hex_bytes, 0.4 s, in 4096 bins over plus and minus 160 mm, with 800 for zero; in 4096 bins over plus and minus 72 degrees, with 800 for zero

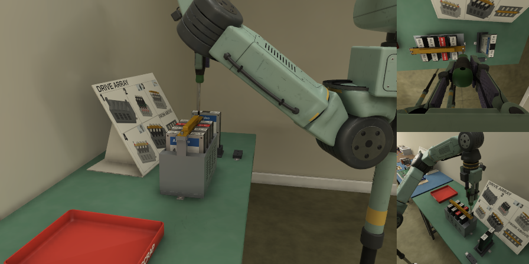R 7 54 964, 0 100 6, 24 -5 97, 31. Base. Camera 385, 0 27 96, 100 -1 0

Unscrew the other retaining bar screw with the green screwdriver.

80B8177FE8068053B3FDB800800800
